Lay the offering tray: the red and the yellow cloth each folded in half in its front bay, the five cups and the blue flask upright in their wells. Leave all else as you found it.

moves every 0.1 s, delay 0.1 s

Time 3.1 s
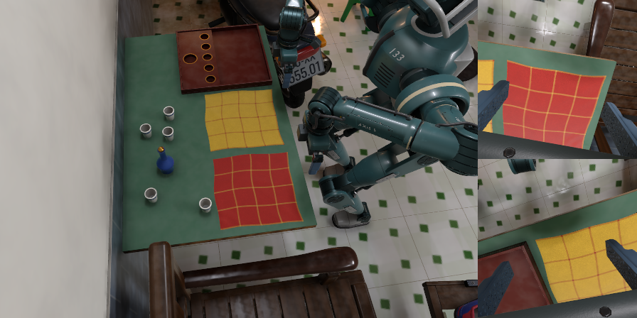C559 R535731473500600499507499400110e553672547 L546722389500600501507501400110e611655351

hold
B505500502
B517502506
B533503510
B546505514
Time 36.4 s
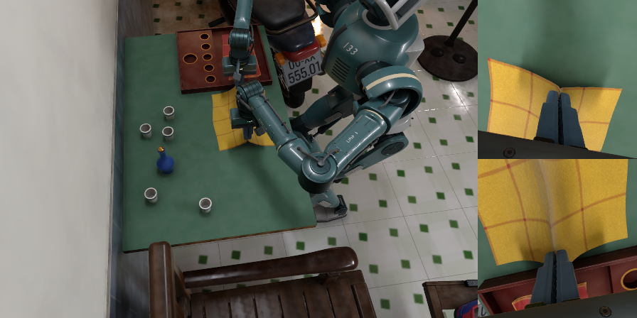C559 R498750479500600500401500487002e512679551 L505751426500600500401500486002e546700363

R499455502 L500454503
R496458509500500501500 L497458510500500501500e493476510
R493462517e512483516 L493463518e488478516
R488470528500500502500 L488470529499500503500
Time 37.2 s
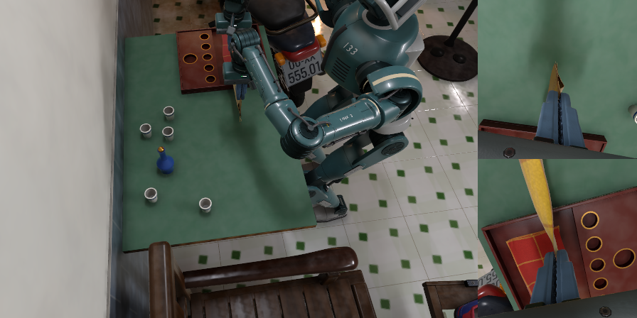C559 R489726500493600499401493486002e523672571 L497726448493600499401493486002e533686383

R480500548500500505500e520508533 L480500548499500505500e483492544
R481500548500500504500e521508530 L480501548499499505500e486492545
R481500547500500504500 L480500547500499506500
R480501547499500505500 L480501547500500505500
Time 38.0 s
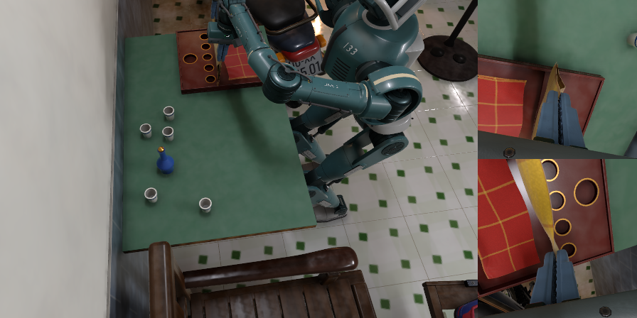C559 R472727541479598497403479486002e539683593 L480727489479598496403479486002e525683425

R486509533500500504500 L486509533500500504500
R492506520e508503506 L491507520
R496503509 L495504509
hold
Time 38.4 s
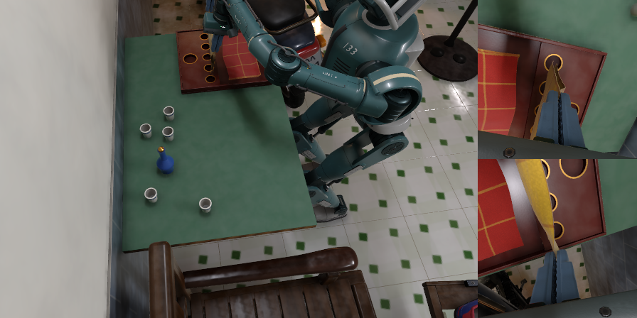C559 R468729551476597496404476486002e543685596 L476730499476597496404476486002e527685437

hold
R500500500
hold
hold
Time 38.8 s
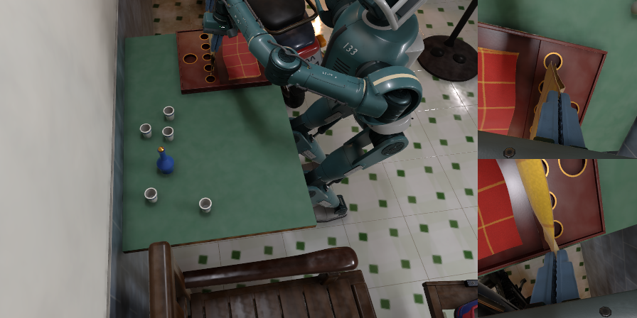C559 R468729551476597497404476486002e543685596 L476730499476597496404476486002e527685437

hold
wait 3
R501501500 L501501500500500501500
R503503501500500501500 L503503501e500497497
R509508502499500502500 L509508502499500502500
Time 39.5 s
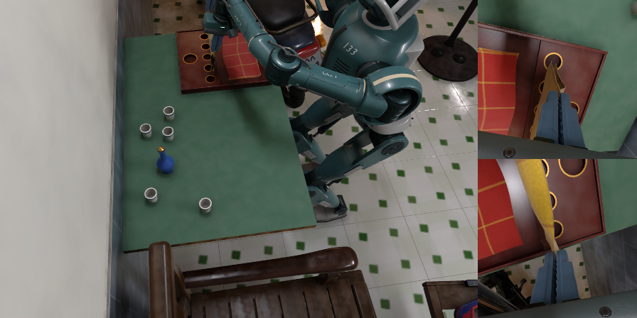C559 R469730551475597497404475486002e543685596 L476731499475597496404475486002e527685436

R515514502499500502500 L515513503499500503500
R521519503499500503500 L520518503500500503500
R524521503500500504500 L523521503500500503500
R525522503500500504500 L524522504499500504500
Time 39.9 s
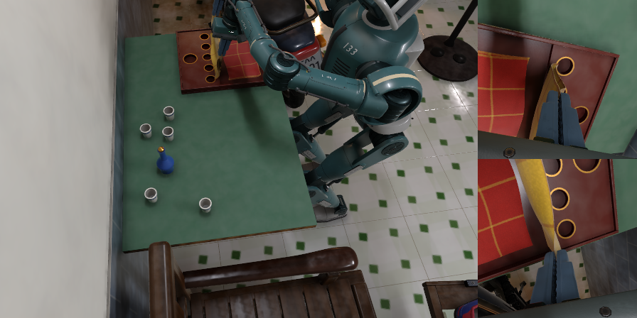C559 R477737552471596496405470486002e552691602 L484738500471596496405471486002e525687432

R525523504499499504500 L524522504499500504500
R525523504499500504500 L525523504499500504500
R525523504499500503500 L525523504499500504500
R525522503499500503500 L525522504500500504500e500503502
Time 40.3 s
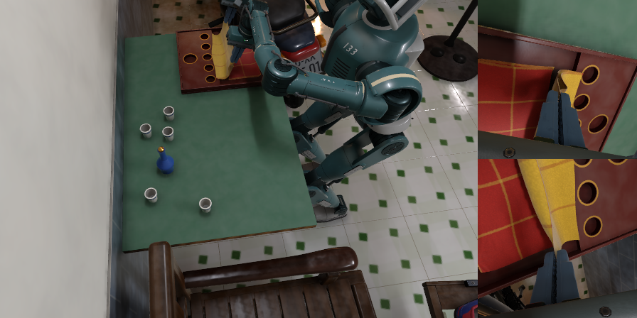C559 R488747554465594495407465487002e564698606 L495748502465593494408465486002e525690431

R525523504499500504500 L525523504500500504500
R525522504500500504500 L524522504499500504500
R525522503500500504500 L525522504499500504500
R522519503499500503500 L521519503499500503500
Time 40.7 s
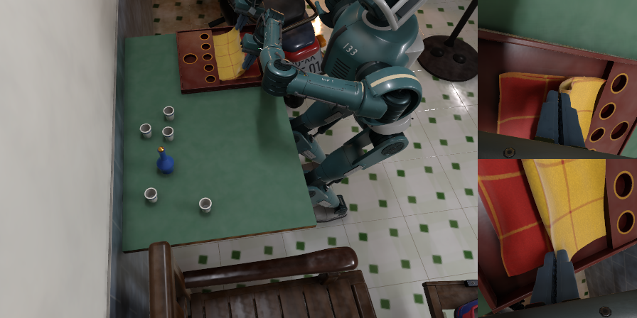C559 R498756556459591494410459487002e577704609 L506757504459591494410459487002e525693433

R519516503499500502500 L518515503500500503500
R511510502500500502500 L511510502
R505505501 L506505500
R502502500e504505500 L501502500
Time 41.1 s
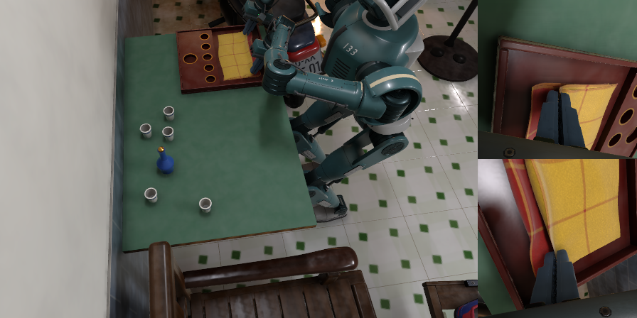C559 R504761556457590494411456487002e584706609 L512762504457590494411457487002e525695435

hold
hold
hold
R500500500500500500514 L500499500500500501514
hold
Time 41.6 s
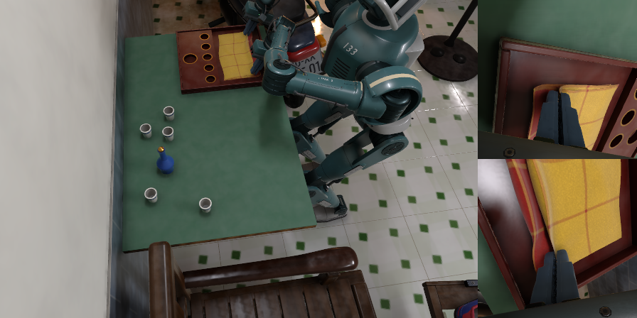C559 R504761556457590494411456487002e585707609 L512762504457590494411457487002e525695436

hold
hold
hold
hold
R500499500500500499500 L501499500500500499500
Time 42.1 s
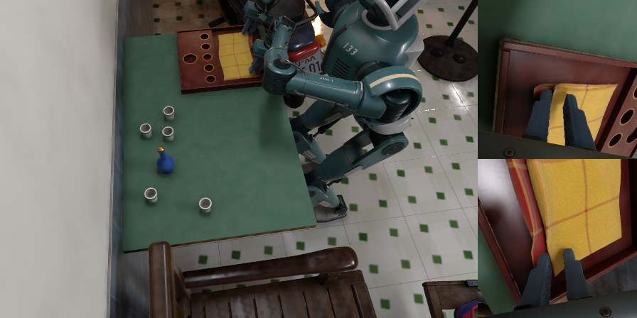C559 R504761556457590494411456487016e585707609 L512762504456590494411456487016e525694436

R501496500500500497500 L502496500500500497500
R503489500501500494500 L504489500501500494500
R505483497501501491540 L507483497501500490500
R499480488499504490540 L509480488501500489500
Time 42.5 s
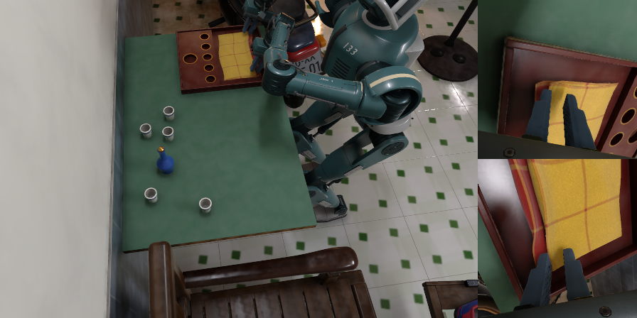C559 R505757556464593495408464487019e581706609 L514758504464593495408464486016e525694433

R491482478497508492539 L509481478502500490500
R482487467495511495500 L509485465501500493500
R475492459493514498500 L509488456501500495500
R471494455492515500500 L508490452500500496500e502492451
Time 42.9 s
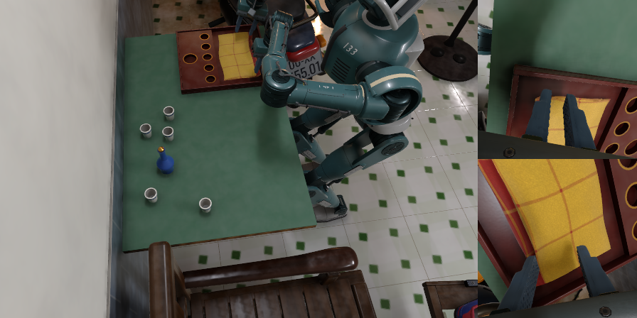C559 R500752545471596493404471501051e567700607 L517751493474597496404474486016e523692423

R469495453492516501500 L508490449500500497500
R470496454491516502500e453480474 L508490449500500497500
R470496454491516502500 L508491449500500496500
R470497454491516501500 L508491449500500497500
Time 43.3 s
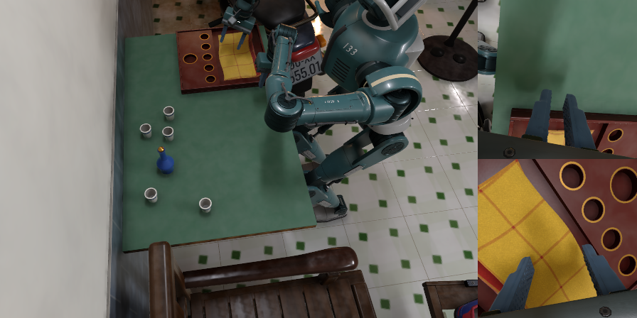C559 R487750525468594488408472527058e545691598 L520747471479598497403479486016e526689401

R469499454491516501500 L509491449500500497500
R469499454492516501500 L509490449500500496500
R470499454492516502500 L508490450500500496500
R470499454491516502500 L508490449500500497500
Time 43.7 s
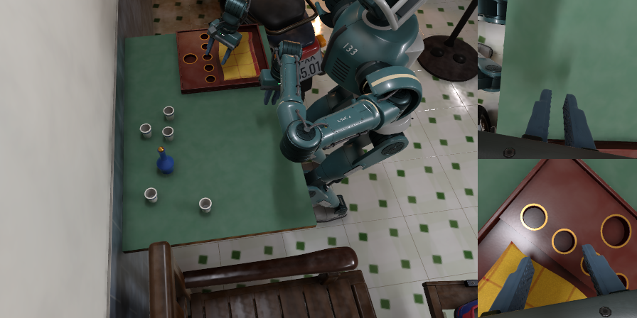C559 R473749503464592485419477554058e524686579 L524742447484599498402484486016e538689373

R469499454491516501500e473499459 L508490449500500497500
R469499455492516501500e476499457 L509490450499500497500
R469499455492516502500 L509490450499500497500
R469499455491516502500 L509490449500500496500e549500468
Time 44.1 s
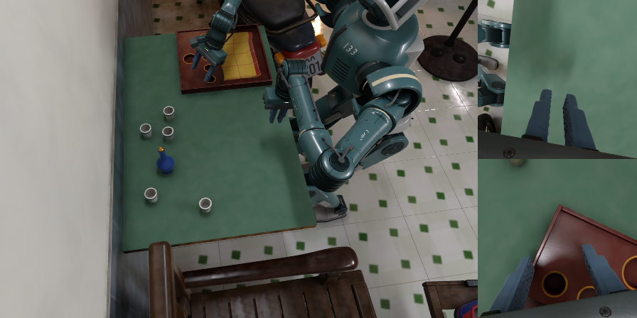C559 R460749483459590482434485574058e513687560 L528738425488599498402488486016e557691355

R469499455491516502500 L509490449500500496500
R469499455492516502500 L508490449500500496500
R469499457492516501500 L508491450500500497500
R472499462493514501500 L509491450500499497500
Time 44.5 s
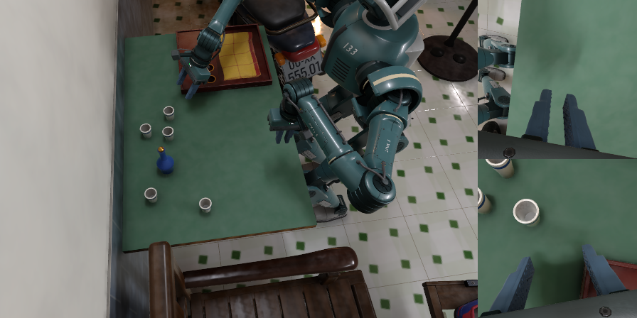C559 R447749463454587482454495589058e507690539 L531733403493600499401493486016e578693344

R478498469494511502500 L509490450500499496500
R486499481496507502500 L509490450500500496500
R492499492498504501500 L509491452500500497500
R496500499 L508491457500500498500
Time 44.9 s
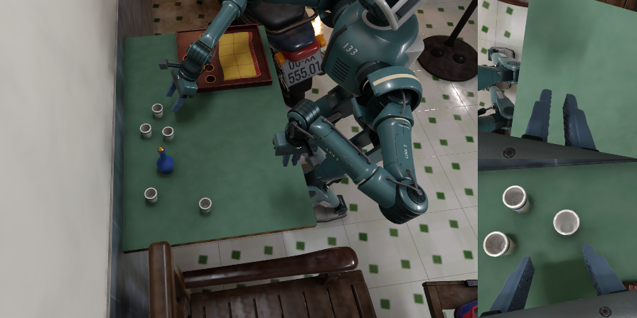C559 R440749453451585482465500594058e507693527 L535729382498600500401498485016e595695341

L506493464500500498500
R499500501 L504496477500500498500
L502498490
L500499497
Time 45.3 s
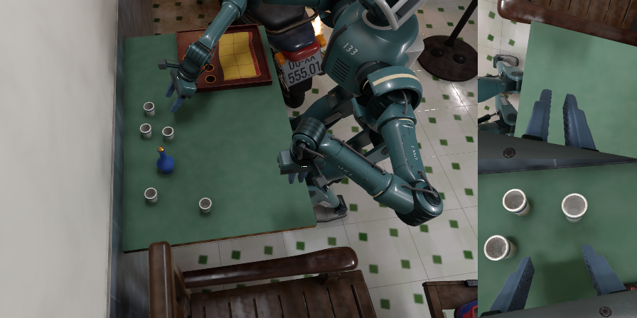C559 R440749453451585482465500594058e507693527 L537727371500600500401500486016e601696341

hold
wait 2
R500499501
R500499504
R498498513500501500500
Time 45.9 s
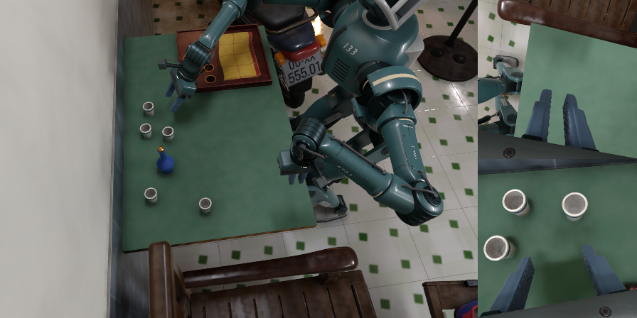C559 R440748454451585482465500594058e507693528 L537727371500600500401500485016e601696341

R497497524500503500500
R495497535500504500500
R495499542500504500500
R495501545500505500500
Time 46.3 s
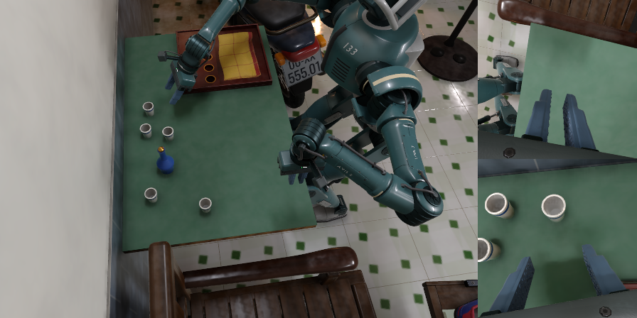C559 R438747465450585484469500595058e507692539 L536727371500600500401500485016e601696341

R495501545500505500500e505495532
R495502540500504499500
R496502532500503499500
R498502521500502500500
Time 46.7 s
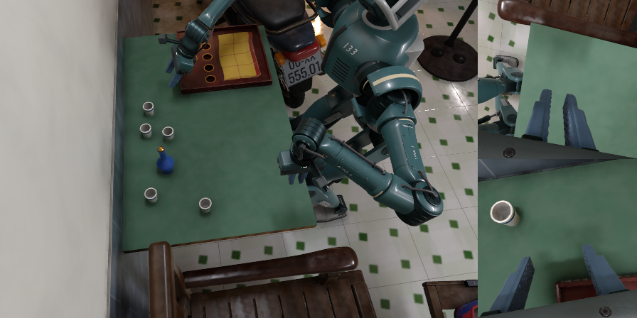C559 R436748483450585487475500597058e509691551 L537727371500600500401500485016e601697341

R499501510
R499500503500501500500
hold
R500500500
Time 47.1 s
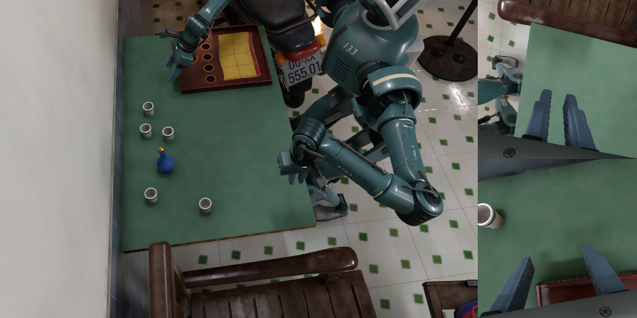C559 R436748488449585488477500597058e510691553 L537727371500600500401500485016e601696341

hold
hold
B503504500
B507511500
B512519500
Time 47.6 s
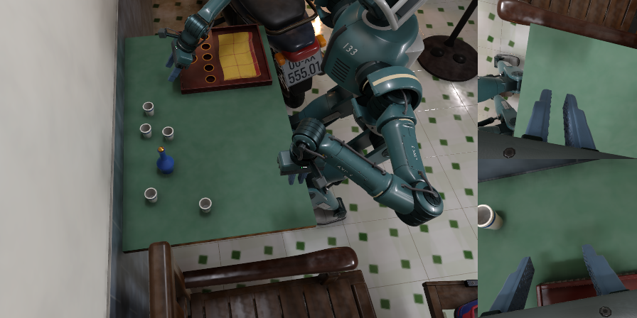C559 R435748486449585488477500597058e509691551 L536727369500600500401500485016e600696339

B517525500
B520530500
B521532499
B521532499
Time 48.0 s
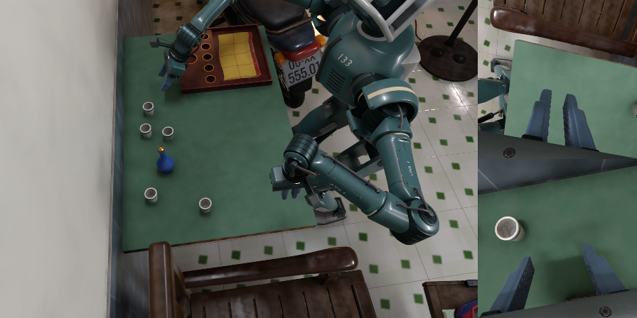C559 R428748472449585488477500597058e503691538 L529727356500600500401500486016e594696325

B520531500
B518527500
B514521500
B509514500
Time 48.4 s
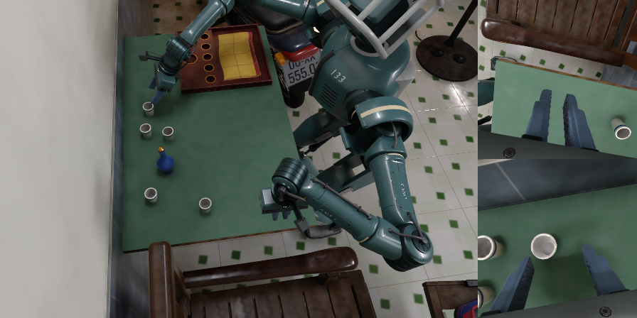C559 R423748461449585488477500597058e498691527 L524727344500600500401500486016e589696315

B504506500
hold
hold
hold
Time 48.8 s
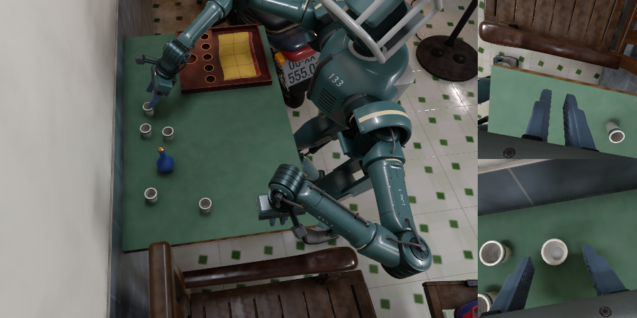C559 R422748458449585488477500597058e496691523 L522727341500600500401500486016e587696311

hold
R499501499
R499504498
R496510495
R493517493
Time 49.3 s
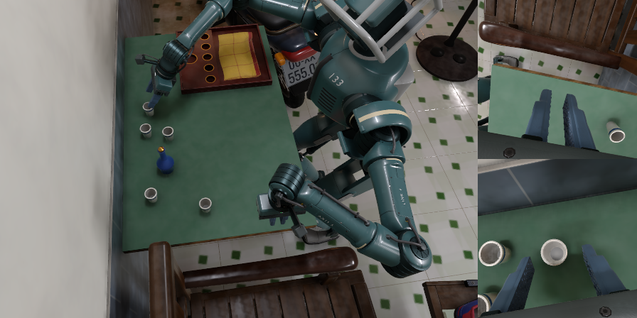C559 R421749458449585488477500597058e495692522 L522727341500600500401500486016e587696311

R490521494
R490520497
R493514498
R497507499
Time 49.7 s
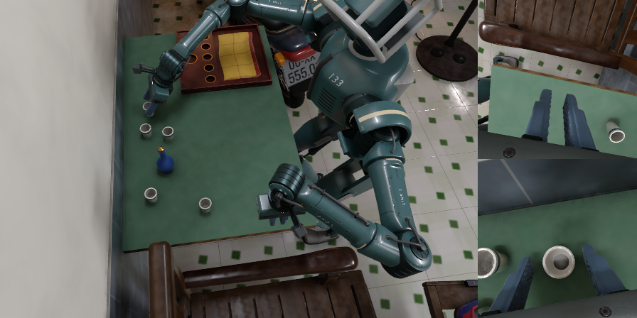C559 R418757455449585488477500597058e494696518 L522727341500600500401500486016e587697311

hold
hold
R499500500
hold
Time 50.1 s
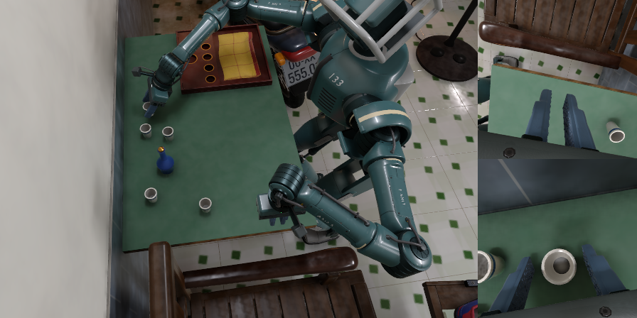C559 R417759455449585488477500597058e494697517 L522727341500600500401500486016e587696311

R500500500
R500500500500500500460
R500500500500500500460
R500500500500500500460
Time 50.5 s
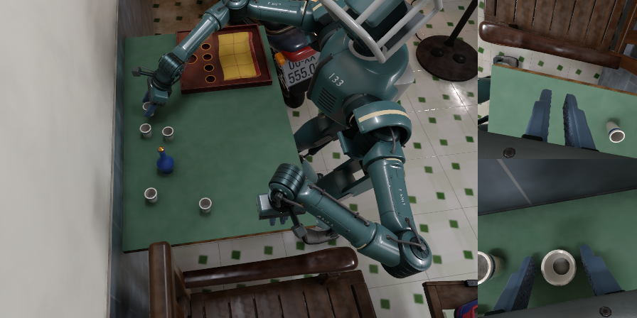C559 R417759455449585488477500597044e494697517 L522727341500600500401500486016e587696311

R500500500500500500460
R500500500500500500463
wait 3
R500498500
R501495501
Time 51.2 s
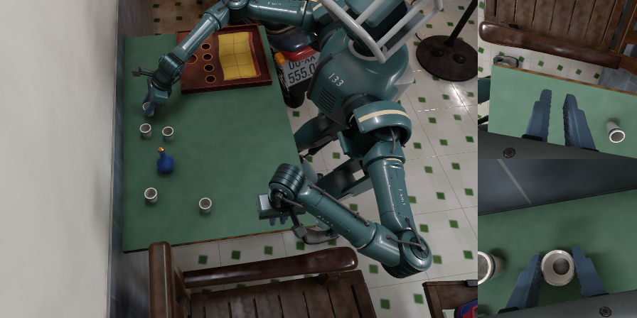C559 R417759455449585488477500597036e494697517 L522727341500600500401500486016e587696311

R502487503
R504481508
R508480519500501500500
R513484531500503500500
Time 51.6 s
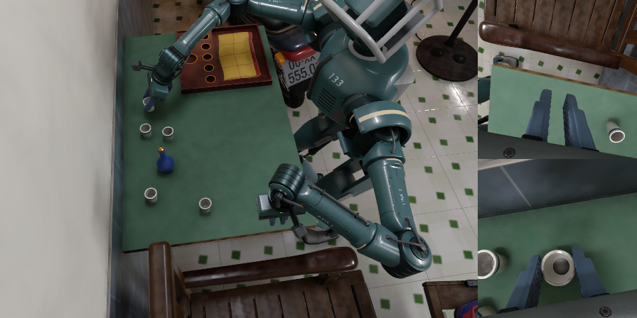C559 R419752459449585488478500598036e495693522 L522727341500600500401500486016e587696311

R518489540500503500500
R520494544500503499500
R520497546500503499500e521494541
R520499547500503500500
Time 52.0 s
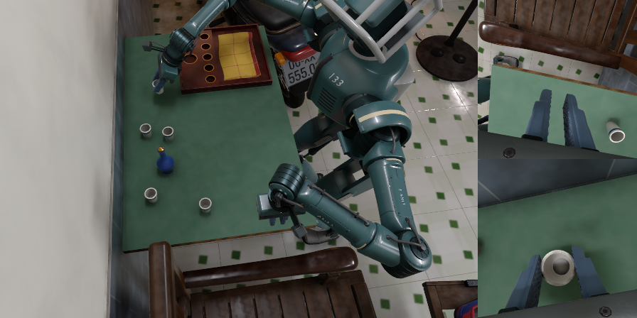C559 R426748475448585490482500598036e501691536 L522727341500600500401500486016e587697311

R521500546500503500500
R521501547500504499500
R521501547500504499500
R521501547500503500500
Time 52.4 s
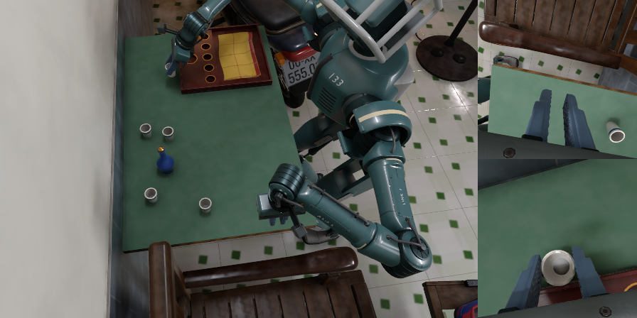C559 R436748498448585493488500599036e515691556 L522727341500600500401500486016e587696311

R521500546500503500500
R520500546500503499500
R520500546501503499500
R521501547501504500500
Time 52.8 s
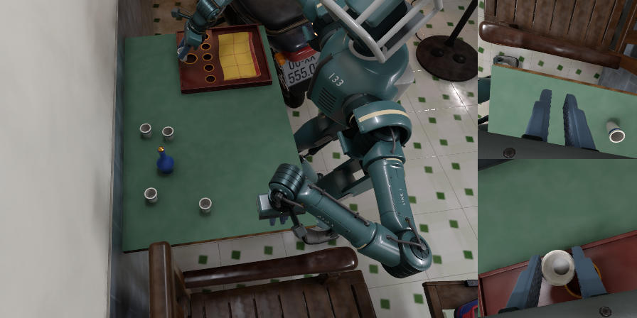C559 R445748518448585496492500600036e531695569 L522727341500600500401500486016e587696311

R521501547500504500500
R521501546499503500500
R520503545500503500500
R520506544500503500500
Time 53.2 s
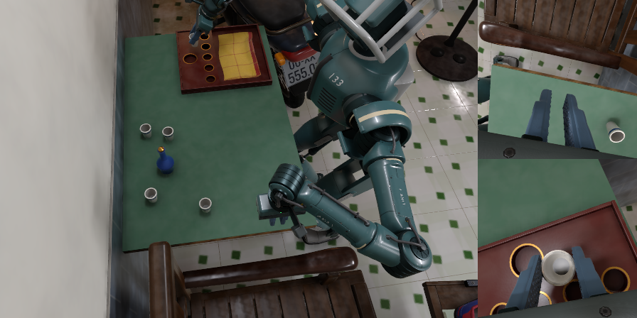C559 R454749538447585498497500600036e548699576 L522727341500600500401500486016e587696311

R518508540500503499500
R515507533500503499500
R509505521
R504502510
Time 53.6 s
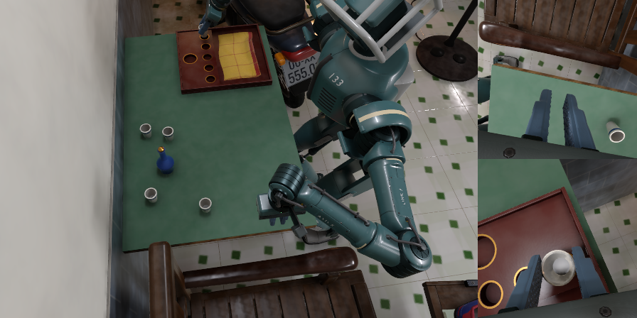C559 R460751552448585500501500600036e559701579 L522727341500600500401500486016e587696311

R501501503
hold
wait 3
R499501498
R498503496
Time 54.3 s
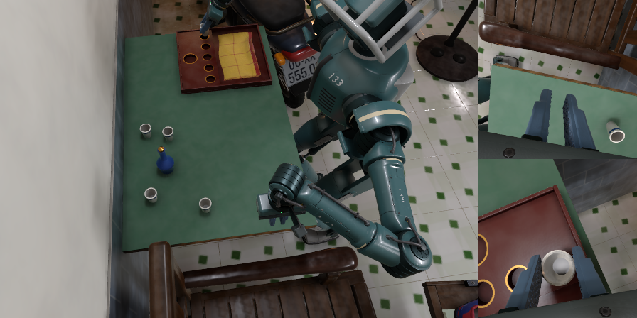C559 R460752553448585500501500600036e559701579 L522727341500600500401500486016e587696311

R498505495
R498508496
R499510498
R500509499
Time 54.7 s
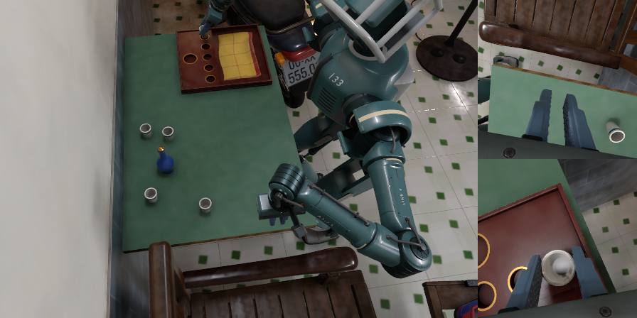C559 R459754551448585500501500600036e558701578 L522727341500600500401500486016e587696311

R500505500
R500502500
hold
hold
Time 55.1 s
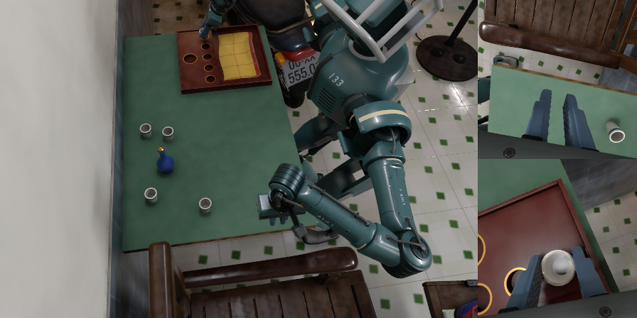C559 R459756551448585500501500600036e558701578 L522727341500600500401500486016e587696311

R500500500500500500510
hold
hold
hold
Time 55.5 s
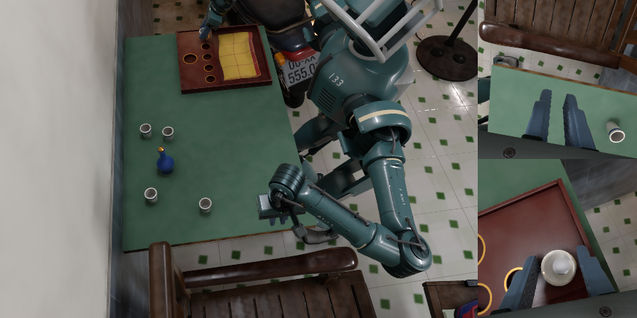C559 R459757551448585500501500600046e558701578 L522727341500600500401500486016e587696311

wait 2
R500498500
R500495500
R499486496
R497478490500499500512
R493475479500498500500
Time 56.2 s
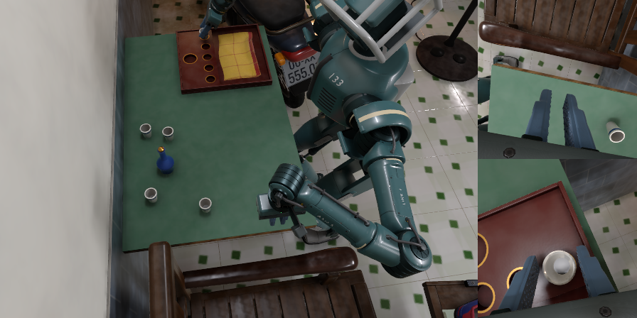C559 R459752550448585500501500600046e557700578 L522727341500600500401500486016e587696311

R489475468500497500500
R486478458500497500500
R485483453500496500500e465487489 Le500501500
R484490451500496500500e462484485
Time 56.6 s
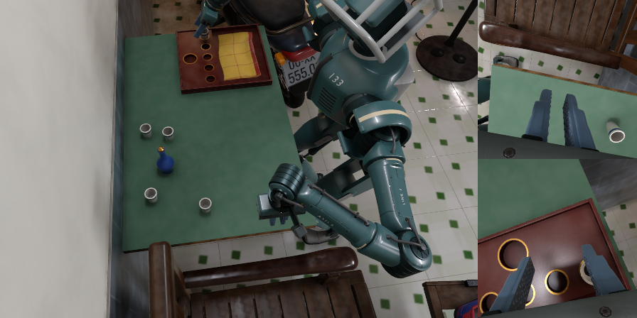C559 R455743538448585498497500600058e549698577 L522727341500600500401500486016e587696311

R483495450500496500500
R484499449500496500500
R484500449500496500500
R484500449500496500500
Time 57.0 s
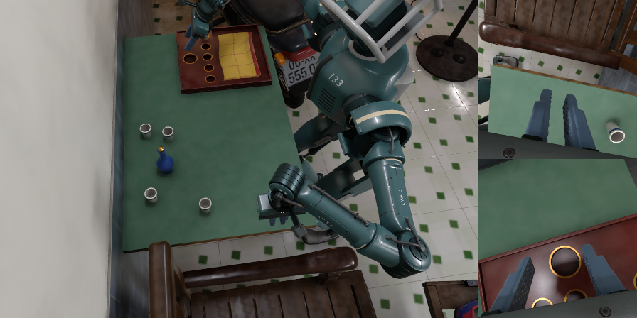C559 R447741513448585495490500600058e528691567 L522727341500600500401500486016e586697311

R483500448500496501500
R483500448500496501500e465491468
R483500449500496500500e467490465
R483499449500495500500e469492462
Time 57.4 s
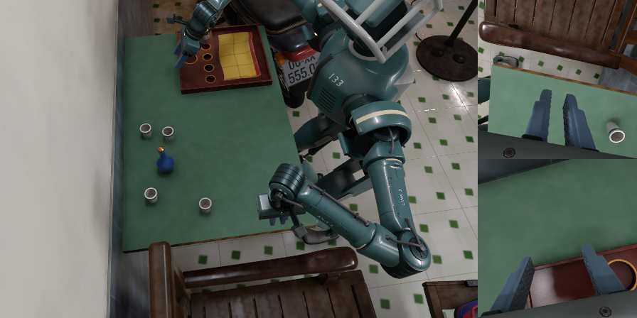C559 R440741491448585492485500599058e513688553 L522727341500600500401500486016e586697311

R484500449500495500500
R484500448500496501500
R484500449500496501500
R483501449500496500500
